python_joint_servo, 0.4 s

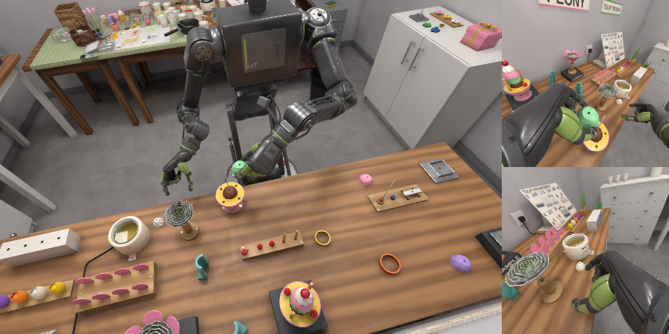R joints -7 22 4 126 -21 -85 109, 433 -412 95, 70 -4 -71, -6 -100 0, 45, tips 15 6 124, 15 88 125, 6 44 74, -10 40 66, -22 39 60. L joints 65 1 -55 75 67 -60 42, 512 -193 240, -33 -59 -74, -86 50 -1, 30, tips 15 -15 124, 15 -74 126, 7 -45 62, -10 -42 56, -22 -42 51. Torso joints 455. Base. Camera 968 -242 820, -61 11 -79, 24 97 -6
right.servo_j([-0.114, 0.383, 0.078, 2.206, -0.364, -1.489, 1.904])
right.gripper.move(0.045)
right.move_thumb(0.015, 0.006, 0.124)
right.move_index(0.015, 0.088, 0.125)
right.move_middle(0.006, 0.044, 0.074)
right.move_ring(-0.010, 0.040, 0.066)
right.move_little(-0.022, 0.039, 0.060)
left.servo_j([1.135, 0.023, -0.953, 1.315, 1.162, -1.049, 0.732])
left.gripper.move(0.030)
left.move_thumb(0.015, -0.015, 0.124)
left.move_index(0.015, -0.074, 0.126)
left.move_middle(0.007, -0.045, 0.062)
left.move_ring(-0.010, -0.042, 0.056)
left.move_little(-0.022, -0.042, 0.051)
torso.move(0.455)
base.move(0.000, 0.000, 0.000)

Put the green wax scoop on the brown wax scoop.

right.servo_j([-0.113, 0.384, 0.078, 2.207, -0.363, -1.490, 1.903])
right.move_ring(-0.010, 0.041, 0.066)
right.move_little(-0.021, 0.039, 0.060)
left.servo_j([1.138, -0.022, -0.996, 1.309, 1.126, -1.012, 0.789])
left.gripper.move(0.015)
left.move_thumb(0.016, -0.030, 0.122)
left.move_index(0.017, -0.060, 0.123)
left.move_ring(-0.010, -0.042, 0.057)
left.move_little(-0.022, -0.042, 0.050)
